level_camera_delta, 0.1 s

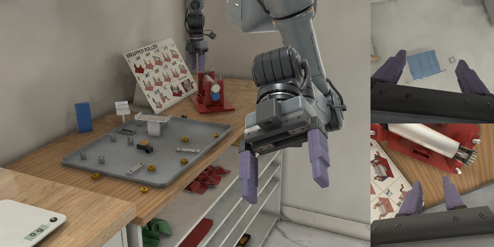R 35 461 1909, 0 100 0, 69 0 -72, 39. L 120 291 524, -11 54 -84, 81 -44 -39, 94. Base. Camera 1499, -1 35 94, 100 4 0

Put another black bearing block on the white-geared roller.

R486505471500486500500 L500500500 B500500500
